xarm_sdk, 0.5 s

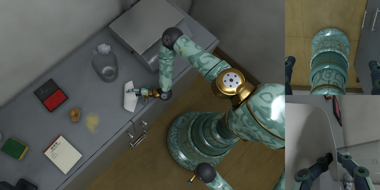R 270 -458 55, 63 -74 -23, -2 -31 95, 0, tips 0 -4 98, 0 6 99. L 303 -5 26, 0 0 -100, 0 -100 0, 83, tips 0 50 96, 0 -49 97. Camera 447 -188 1015, -21 -22 -95, -72 69 0
right.set_servo_cartesian([270.3, -458.2, 54.7, 103.8, -12.0, 37.2])
right.set_gripper_position(0)
right.move_thumb(0.0, -3.9, 97.9)
right.move_index(0.0, 5.9, 99.2)
left.set_servo_cartesian([302.8, -5.0, 26.2, -179.9, 0.1, 0.0])
left.set_gripper_position(850)
left.move_thumb(0.0, 49.7, 96.4)
left.move_index(0.0, -49.4, 96.7)

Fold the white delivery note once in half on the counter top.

right.set_servo_cartesian([267.9, -452.4, 40.1, 103.0, -11.9, 37.4])
right.set_gripper_position(2)
right.move_thumb(0.0, 3.7, 94.1)
right.move_index(0.0, -6.5, 92.9)
left.set_servo_cartesian([302.7, -5.0, 26.3, -179.9, 0.1, 0.0])
